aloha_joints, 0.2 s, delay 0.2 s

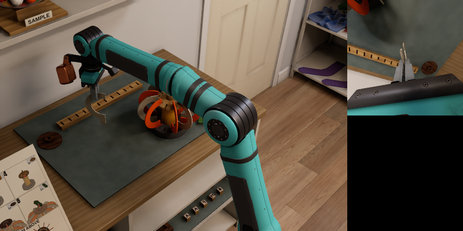R joints -15 16 76 0 87 -27, 803 195 169, 1 0 -100, -67 74 -1, 3. Base. Camera -365 741 1176, 60 -46 -65, -59 -81 3
[-0.258, 0.287, 1.329, -0.003, 1.515, -0.475, 0.03, 0.000, 0.000, 0.000]

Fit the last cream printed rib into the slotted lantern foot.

[-0.234, 0.112, 1.557, 0.016, 1.457, -0.978, 0.00, 0.000, 0.000, 0.000]
